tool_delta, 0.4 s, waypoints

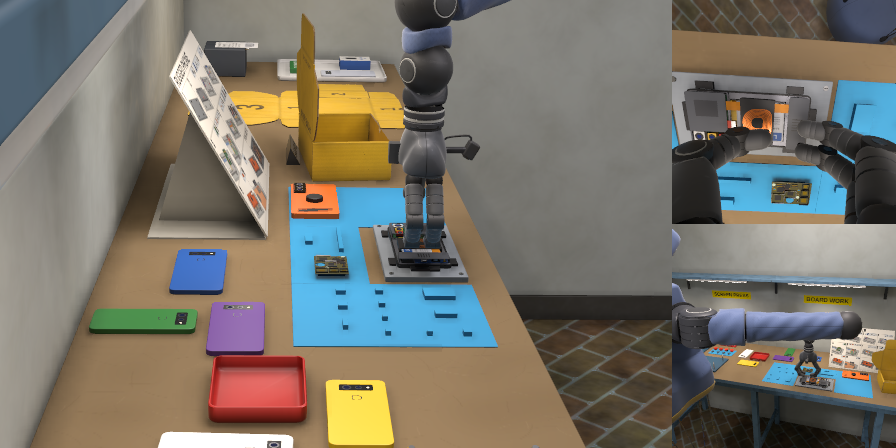R 140 580 1596, 0 100 0, 5 0 -100, 28, tips 0 -26 159, 15 24 160, -15 24 160. Base. Camera 622, 1 33 94, 100 -3 0

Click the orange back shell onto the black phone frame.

R428358495500500500501t500499500i500500500m500500500 B500500500
